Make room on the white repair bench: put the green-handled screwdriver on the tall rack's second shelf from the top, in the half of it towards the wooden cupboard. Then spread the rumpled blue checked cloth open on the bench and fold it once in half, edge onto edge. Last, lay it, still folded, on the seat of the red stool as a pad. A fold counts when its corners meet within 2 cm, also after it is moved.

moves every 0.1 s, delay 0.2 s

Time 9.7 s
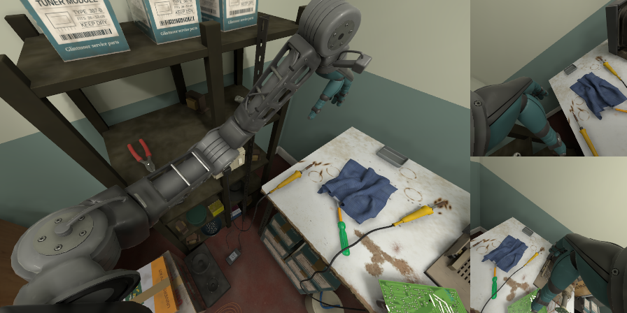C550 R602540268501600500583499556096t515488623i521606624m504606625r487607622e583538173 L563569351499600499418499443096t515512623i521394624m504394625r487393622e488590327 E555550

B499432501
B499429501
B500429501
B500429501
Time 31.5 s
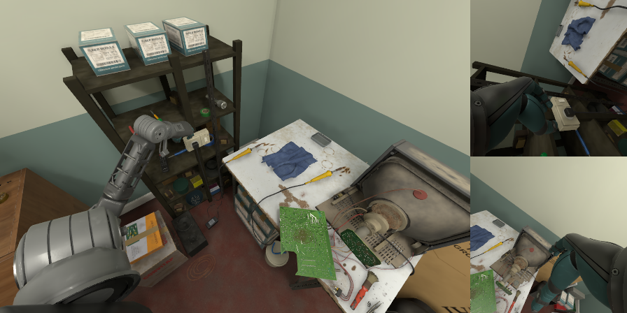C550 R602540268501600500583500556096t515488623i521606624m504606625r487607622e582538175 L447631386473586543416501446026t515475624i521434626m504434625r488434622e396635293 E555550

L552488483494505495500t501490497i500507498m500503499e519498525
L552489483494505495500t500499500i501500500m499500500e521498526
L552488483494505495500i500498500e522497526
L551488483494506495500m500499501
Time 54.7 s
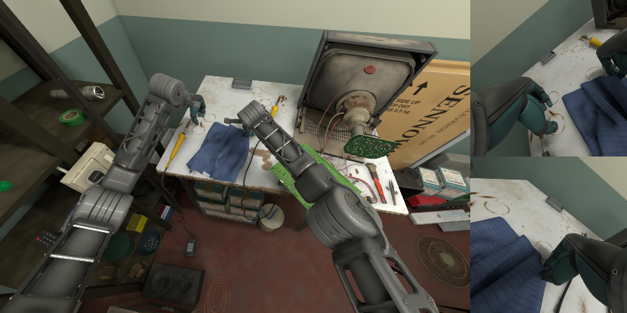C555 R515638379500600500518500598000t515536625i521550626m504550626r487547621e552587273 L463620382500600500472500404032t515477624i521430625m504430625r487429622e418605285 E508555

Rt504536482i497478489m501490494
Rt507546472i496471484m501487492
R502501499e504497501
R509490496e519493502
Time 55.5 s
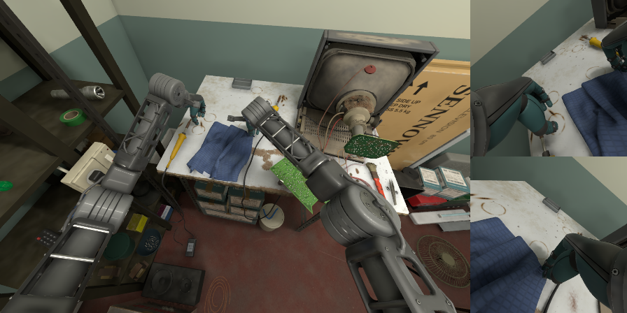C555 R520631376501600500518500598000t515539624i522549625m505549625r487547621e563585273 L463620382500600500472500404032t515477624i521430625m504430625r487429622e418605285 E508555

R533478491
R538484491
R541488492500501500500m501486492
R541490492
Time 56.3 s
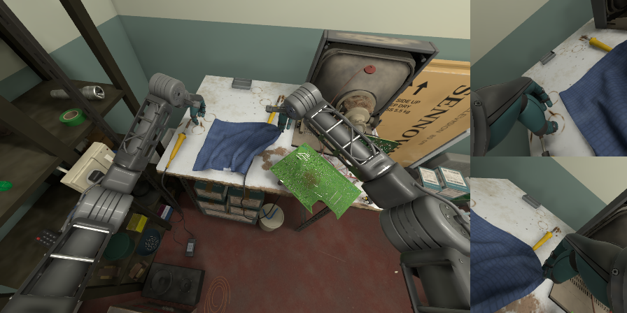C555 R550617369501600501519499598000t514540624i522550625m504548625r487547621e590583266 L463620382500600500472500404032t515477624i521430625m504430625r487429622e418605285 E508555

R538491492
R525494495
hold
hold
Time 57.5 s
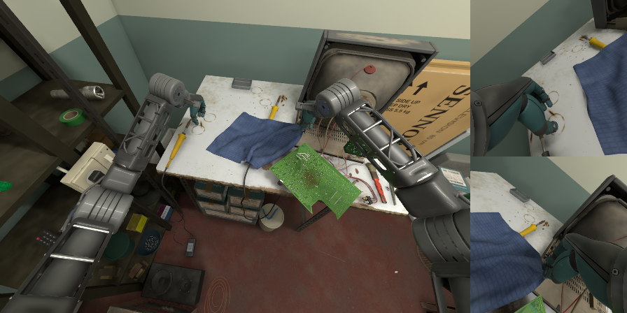C555 R565614366501600500520500598000t514540624i522550625m504548625r487547621e599582261 L463620382500600500472500404032t515477624i521430625m504430625r487429622e418605285 E508555

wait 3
L520502508506504497500t500494500i500504500m500505500r500505500
L540504517513507494500
L552507521516509493500t500494500i500504500m500505500r500505500
L551507521517508493500t500495500i500504500m500505500r500506500
L550506521517508493500t500496500i500504500m500505500r500505500
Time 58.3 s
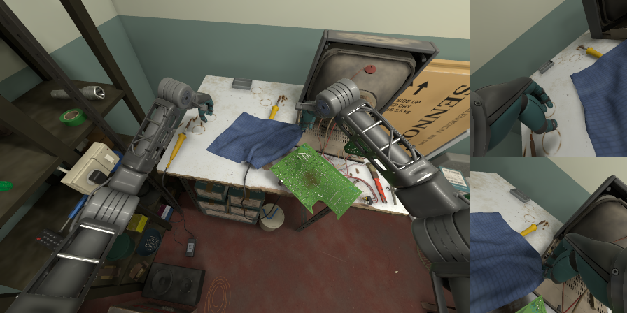C555 R565614366501600500520500598000t514540624i522550625m504548625r487547621e599582261 L476621388507599513465515408022t515472625i521433625m504434625r487434622e424607285 E508555

L549506521517509493500t500496500i500504500m500505500r500506500
L549507522517509493500t500495500i500505500m500505500r500506500
L548509521516508493500t500495500i500505500m500505500r500506500
L536513517511505495500t500495500i500505500m500505500r500506500
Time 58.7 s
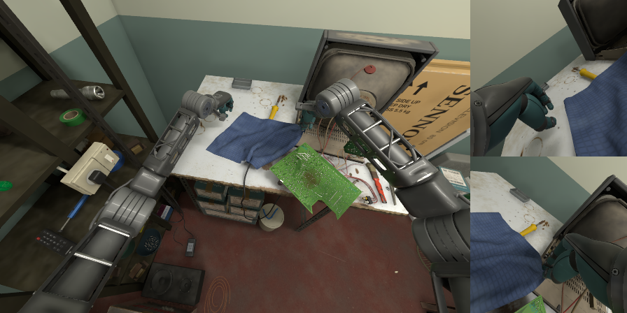C555 R565614366501600500520500598000t514540624i522550625m504548625r487547621e599582261 L500624398521591536456542420010t515466625i521439625m504441625r487442622e434608285 E508555

L522518512506503497500t500495500i500505500m500505500r500506500
L511521508503501499500t500495500i500505500m500505500
L506522506t500495500i500505500m500505500
R500500499 L505523505t500497500i500504500m500501500
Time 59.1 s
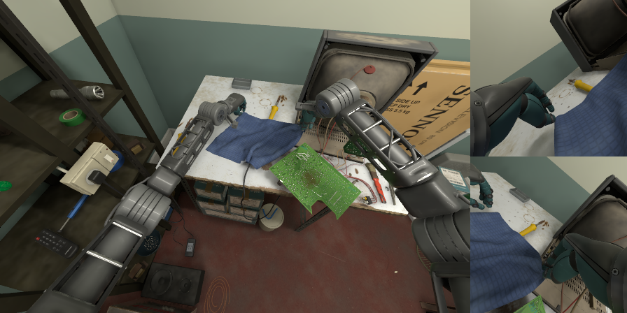C555 R565614366501600500520500598000t514540624i522550625m504548625r487547621e599582261 L508630403526587542455549426000t515461625i521445626m504447626r487448622e443605285 E508555

R499500499 L504521504t501488495i499506497m500503498
R494502500 L495513496497498501500t503473487i499515493m501508496
R488504500500499500500 L483505486494496503500t504469483i498518491m501510495
R484506500 L475501480492494504500t503479491i498513495m501506498
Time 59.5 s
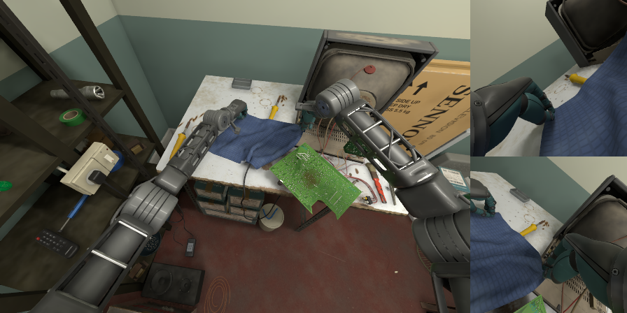C555 R564614366501600500520500598000t514540624i522550625m504548625r487547621e599582261 L509638403525587542455549425000t515455623i522447625m504450625r487449622e446605285 E508555

R483506499500499500500 L474500478491494504500t501490496i497508497m500503499
R485505500501499500500 L476499479491494503500t500499500i497503499m500501500r500502500
R486504500501498500500 L478499480492495503500t503484493i498513495m500505497r500504500e478512493
R485505500 L477500480492495504500t505469482i498521489m501510494e477507495
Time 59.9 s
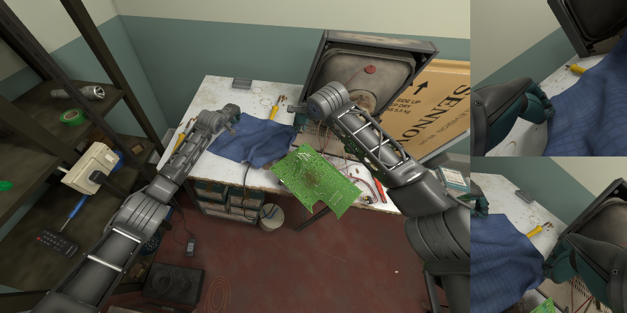C555 R558616366501600500518500598000t514540624i522550625m504548625r487547621e597584263 L499638395517593533460537416000t515454623i522446626m504450625r487449622e437614281 E508555

R483506500 L476500480491495504500t507461474i498526485m501512492e477505496
R483506500500499500500 L476500480491494504500m500512493e480505496
R484505500 L477500480492494503500t506465475i498526486m499511493r500496500
R486504500500498500500 L478500480492495503500t507466476r500500499
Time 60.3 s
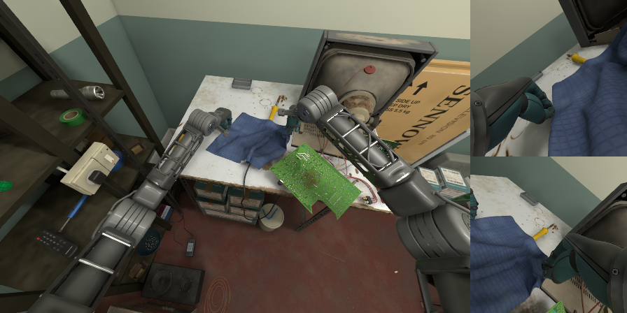C555 R552618366501600500516500599000t514540624i522550625m504548625r487547621e594585264 L489638386510597523465525410000t514450622i522447625m504451624r487453622e427617279 E508555

R487505499 L478498481492495504500t507466477i497524487
R491503499 L484485489494497503500t505480488i498515493m500503497r499495501
L491471498t501508500i499494499m499486501r499484501
R500499501 L490464504497499501500t500529503i500483501m499481502r500474501
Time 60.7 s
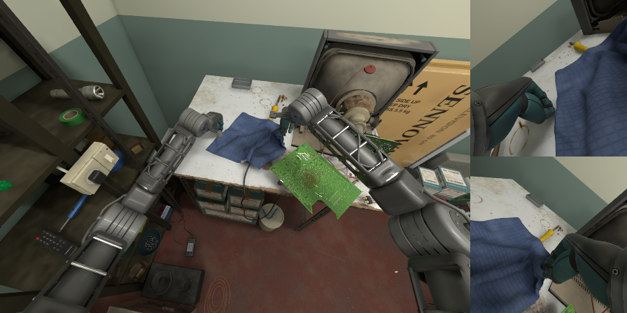C555 R546620366501600500515500599000t514540624i522550625m504548625r487547621e591586265 L480636379504599514470514406000t514450622i522447625m505450624r487451621e422618278 E508555

L484466505494499502500t500532503i501483501m499477502r500480500
L476471505491499502500t500525502i500484501r501488499
L472477505490499503500t500510500
L481487503493499502500m500498500
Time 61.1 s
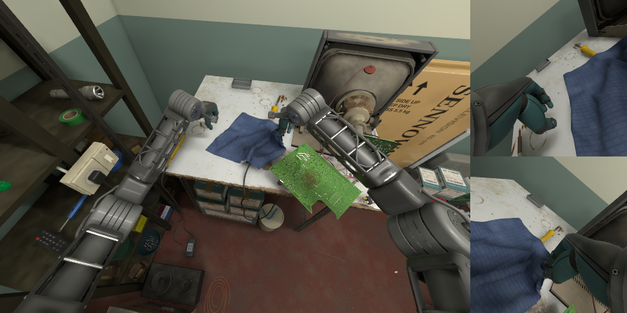C555 R546620366501600500515500599000t514540624i522550625m504548625r487547621e591586265 L474623380502600506471507405035t515479624i522429626m503427626r487427622e421610283 E508555

L493495501497500501500i500500499
hold
hold
hold
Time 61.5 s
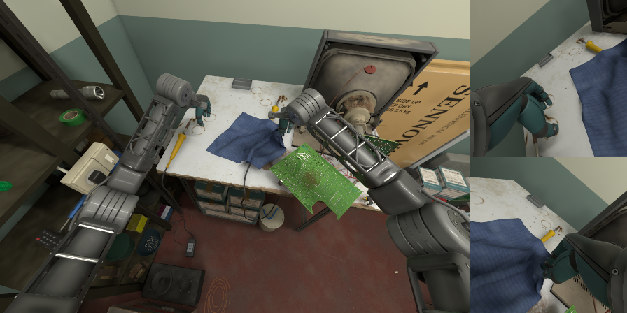C555 R546620366501600500515500599000t514540624i522550625m504548625r487547621e591586265 L469619381500600500471500404040t515481624i521426625m503425626r487425621e421606285 E508555

hold
L501501500
L501502499
hold
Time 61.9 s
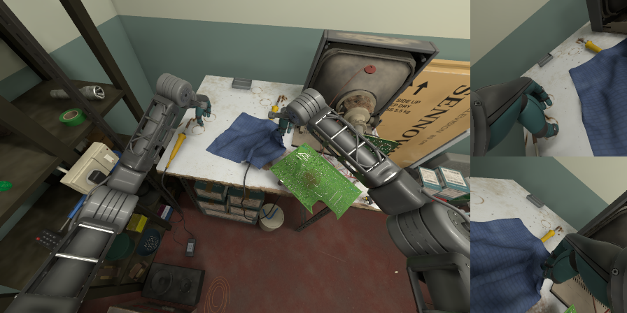C555 R546620366500600500515500599000t514540624i522550625m504548625r487547621e591586265 L469619381500600500471500404040t515481624i521426625m503425626r487425621e421606285 E508555

hold
hold
L518504512506503498500
L537508523512506495500
L548510529515508494500
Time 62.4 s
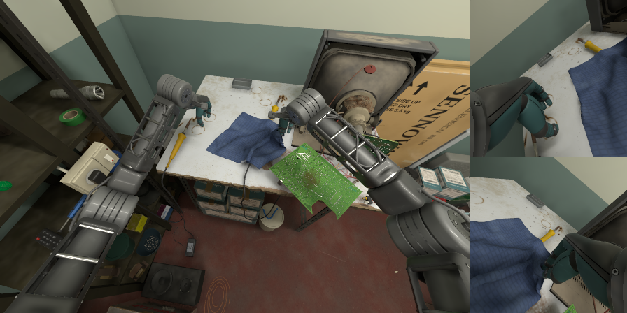C555 R546620366500600500515500599000t514540624i522550625m504548625r487547621e591586265 L469620381500600501471501404040t515481624i521426625m503425626r487425621e422606285 E508555

L548509529516509494500
L546510530516509493500
L545511529516508493500
L542512527514507494500
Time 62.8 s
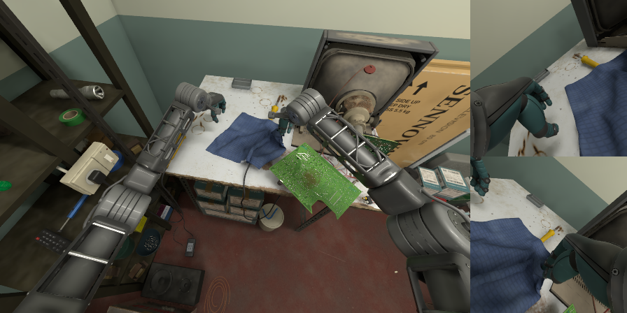C555 R546620366501600500515500599000t514540624i522550625m504548625r487547621e591586265 L491624395511597522460525412040t515481624i521426625m503425626r487425621e433606286 E508555

L538514523512506495500
L525515516508504497500
L514517509
L507518504
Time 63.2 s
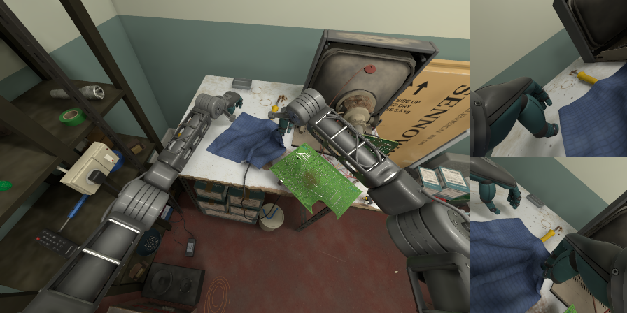C555 R546620366501600500515500599000t514540624i522550625m504548625r487547621e591586265 L505629404520591535456540420040t515481624i521426625m503425626r487425621e445600287 E508555

L505516503
L504511502
hold
hold
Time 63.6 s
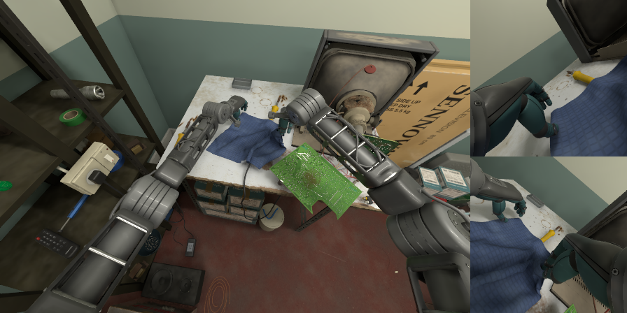C555 R546620366501600500515500599000t514540624i522550625m504548625r487547621e591586265 L508636405521591536455542421040t515481624i521426625m503425626r487425621e450597287 E508555

hold
hold
hold
hold
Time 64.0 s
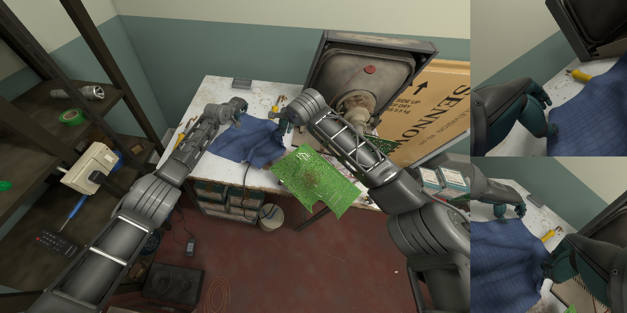C555 R546620366501600500515500599000t514540624i522550625m504548625r487547621e591586265 L508636406521591537455542421040t515481624i521426625m503425626r487425621e451597287 E508555

hold
L500502500
L500504500
hold
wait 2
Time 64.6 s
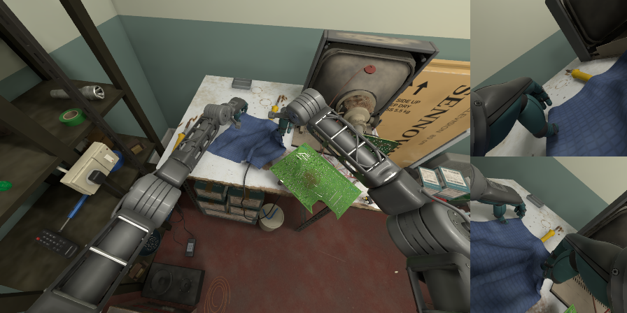C555 R546620366501600500515500599000t514540624i522550625m504548625r487547621e591586265 L508637406521591537456542421039t515480624i521426625m503425626r487425621e451597287 E508555

Lt501501501
L495502496499499501500e489508499
L486502489497498501500
L478503483496497502500
L474503481495496503500
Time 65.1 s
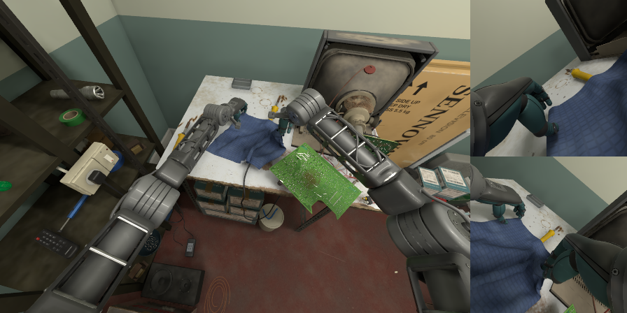C555 R546620366501600500515499599000t514540624i522550625m504548625r487547621e591586265 L506637404519592535456540420039t516480625i521426625m503425626r487425621e446601287 E508555

L475503481494496503500
L476503482494496502500t499504500
L476504482494496502500
L475504482494496503500
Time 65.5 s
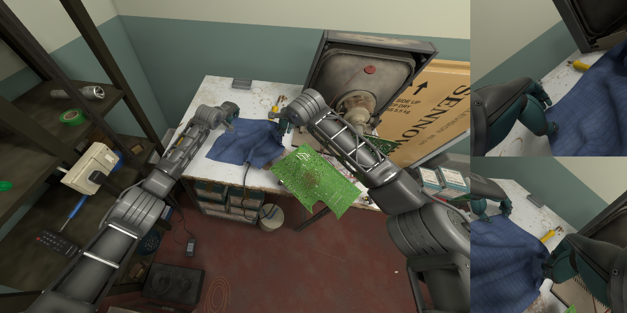C555 R546620366500600500515500599000t514540624i522550625m504548625r487547621e591586265 L496638396514594530460533415038t516479624i521426625m503425626r487425621e435610283 E508555

L475504482493496503500t499505500
L475504482493496503500
L475504482493496503500t499506501
L475504482493496503500
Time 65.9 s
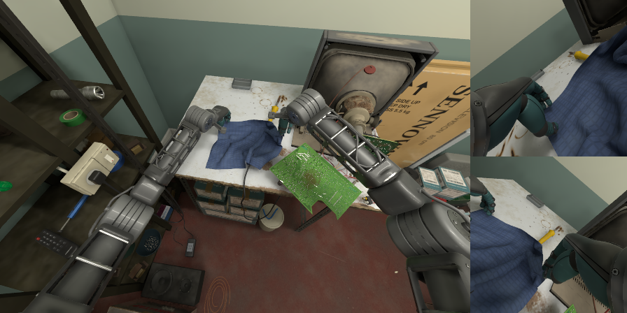C555 R546620366500600500515500599000t514540624i522550625m504548625r487547621e591586265 L486638389509597522464524410038t515479624i521426625m503425626r487425621e427614281 E508555

L480504485494497502500
L489504492496498501500
hold
hold
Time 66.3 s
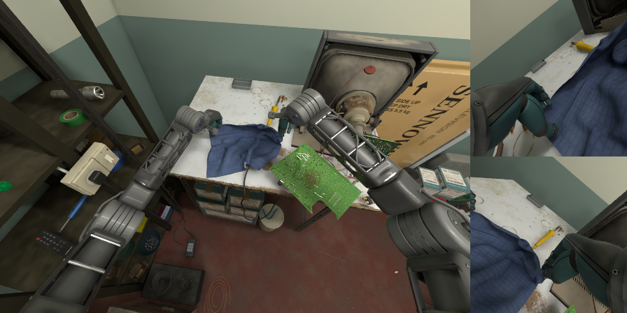C555 R546620366500600500515500599000t514540624i522550625m504548625r487547621e591586265 L478639383505599515467516407040t515481625i521426625m503425626r487425621e421616279 E508555

hold
hold
Lt500504500
hold
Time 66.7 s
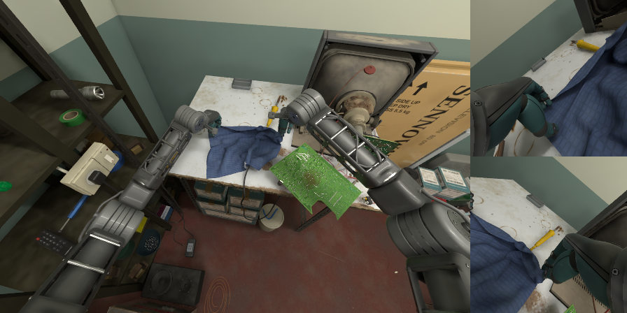C555 R546620366501600500515500599000t514540624i522550625m504548625r487547621e591586265 L478639383505599515467516407040t515481625i521426625m503425626r487425621e421616279 E508555

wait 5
Lt501503500
hold
hold
Lt501503501
L500503500499497500500
L498504501496490501500
L497504501494485501500
L497504501493482501500
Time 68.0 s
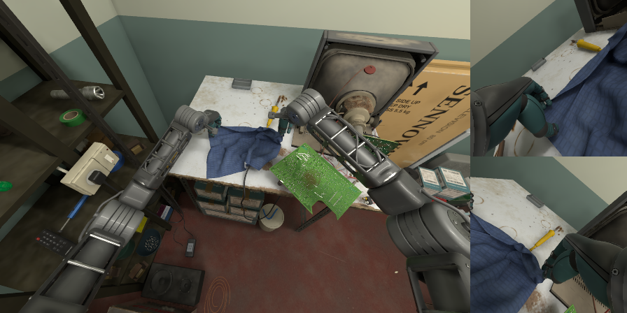C555 R546620366500600500515500599000t514540624i522550625m504548625r487547621e591586265 L478639384505599514470514406040t515481624i521426625m503425626r487425621e423616279 E508555

L497504501492482501500
L497504502492482501500
L498504501494485501500t500502500
L499503500
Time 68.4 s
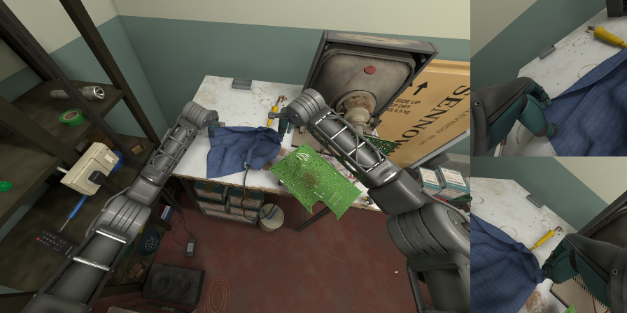C555 R546620366501600500515500599000t514540624i522550625m504548625r487547621e591586265 L476639384501600504494504400041t515482625i521426625m503425626r487425621e429612282 E508555

L500502499499497500500
Lm501500499
Lt500495500i500504500m501506500r500505500
L500502500t500494500m500505500
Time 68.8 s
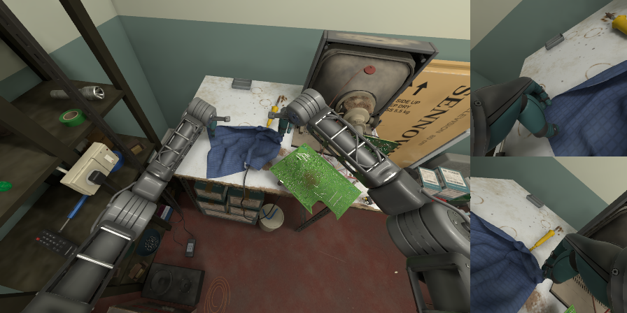C555 R546620366501600500515500599000t514540624i522550625m504548625r487547621e591586265 L476640384500600500505500400042t515483625i521426625m504425626r487425621e431611283 E508555

Li500504500r500505500
Lt500495500i500504500m500505500r500505500
Lt500495500i500504500m500505500r500505500
Lt500495500i500504500m500505500r500505500
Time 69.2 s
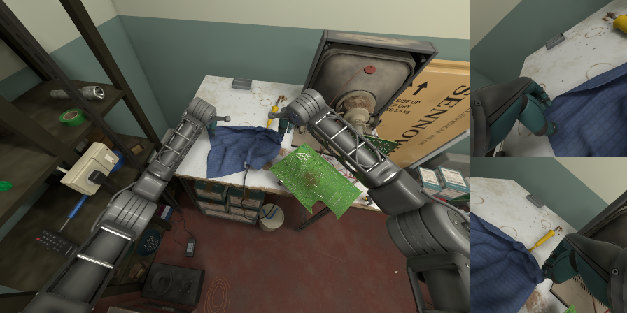C555 R546620366501600500515500599000t514540624i522550625m504548625r487547621e591586265 L476640384500600500505500400032t515478625i521430625m504430625r487431621e431611283 E508555

Lt500494500i500504500m500505500r500505500
Lt500494500i500504500m500505500r500505500
Lt500494500i500504500m500505500r500505500
Lt500494499i500504500m500505500r500505500
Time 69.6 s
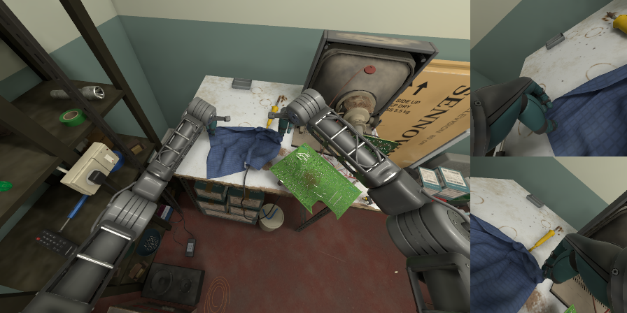C555 R546620366500600500515500599000t514540624i522550625m504548625r487547621e591586265 L476640384500600500505500400020t515472625i521436625m504438625r487438621e431611283 E508555

Lt501494499i500504500m500505500r500505500
Lt501494500i500504500m500505500r500505500
Li500504500m500505500r500505500
Lt500496500i500504500m500505500r500505500
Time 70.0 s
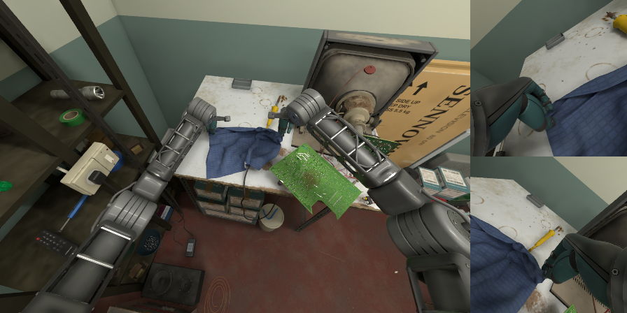C555 R546620366500600500515500599000t514540624i522550625m504548625r487547621e591586265 L476640384500600500505500400009t515466624i521440625m504443625r487443622e431611283 E508555

Lt500495500i500505500m500505500r500505500
Lt500494500i500505500m500505500r500505500
Lt500494500i500505500m500505500r500505500
Li500506499m500506499
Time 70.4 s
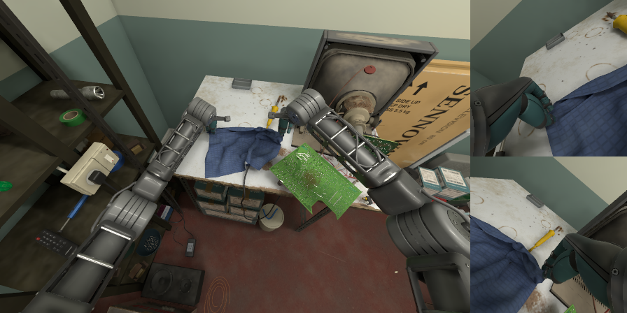C555 R546620366500600500515500599000t514540624i522550625m504548625r487547621e591586265 L476640384500600500505500400002t515463625i521445626m504448626r487449622e431611283 E508555

Lt500496499i500507499m500502499
Lt501488496i499506498m501504498
Lt503470488i498515494m501509495
Lt506456476i497523488m502515492
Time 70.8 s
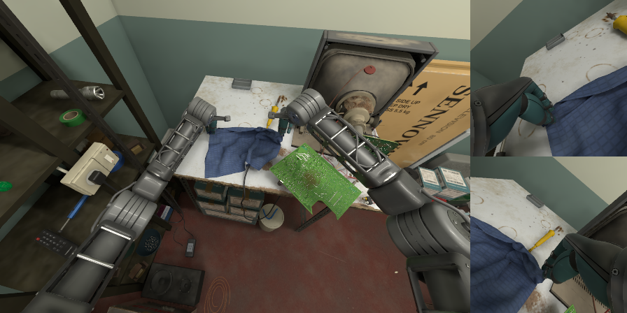C555 R546620366501600500515499599000t514540624i522550625m504548625r487547621e591586265 L476639384500600500505500400000t515464626i522448626m503449627r487453622e431611283 E508555

Lt507451470i497526485m502517490
hold
Lm503516491
Li497527485
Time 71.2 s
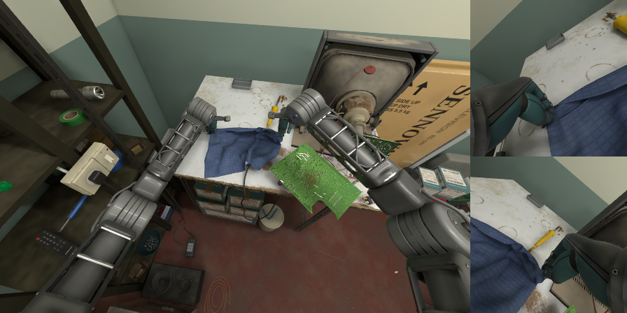C555 R546620366500600500515500599000t514540624i522550625m504548625r487547621e591586265 L476639384500600500505500400000t515461625i521448626m502450626r487453622e431611283 E508555

hold
hold
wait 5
R498490496501501500500 L496483494501504500500
R495479491e505489500 L492463488502507500500
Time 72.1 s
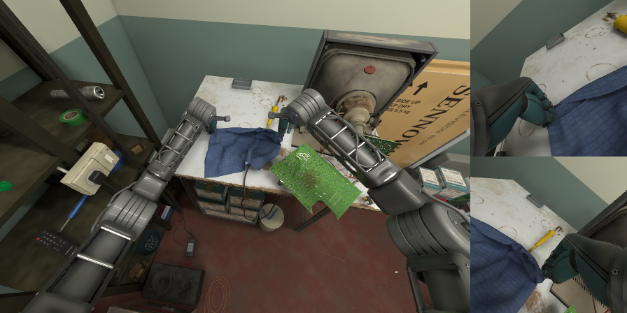C555 R546620366500600500515500599000t514540624i522550625m504548625r487547621e591586265 L476639384500600500505500400000t515461625i522448626m504449626r487453622e431611283 E508555

R493472489502502499500 L488450486502508500500
R492473490502502499500 L488450486502508500500e480491503
R493473490502502499500 L489449487502508499500
R494473489502501500500 L489450486502508499500
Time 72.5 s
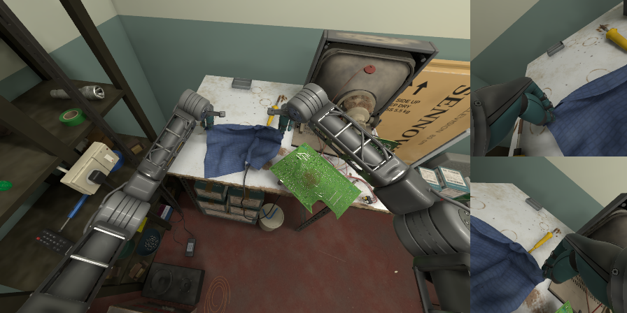C555 R544612363501600503517497599000t514540624i522550625m504548625r487547621e593581265 L472625380500600502496502400000t515461625i522448626m504449627r487453622e424609283 E508555

R493472488502501500500 L489451485502508500500
R492470487503501500500 L488452483502507500500
R490467485503501499500 L487452482503505500500
R490464482504501499500 L486453480504504500500
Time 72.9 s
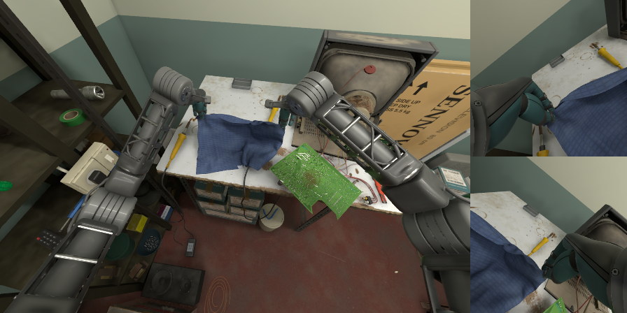C555 R541599357502600507519493598000t514540624i522549625m504548625r487547621e594578265 L467602373501600507484507402000t515461625i522448626m504449627r487453622e418605285 E508555

R488461479504501499500 L485454478504502499500
R488459477504501499500e502480500 L484456476504501499500
R487457475504500499500 L484457476504500499500
R487456475505500499500 L484456476505500499500
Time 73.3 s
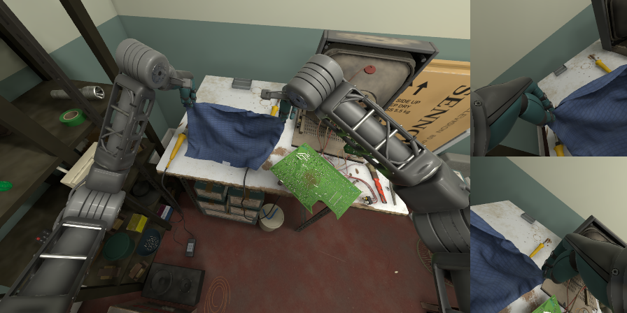C555 R537585351503599512520488597000t514540624i522549625m504548625r487547621e595572265 L462585366502599512481512403000t515461625i522448626m504449627r487453622e413601285 E508555

R486456475505500499500 L484456475505500499500
R487459476504500499500 L485459476504500499500
R492474485503500499500 L490474485503500500500
R497490495
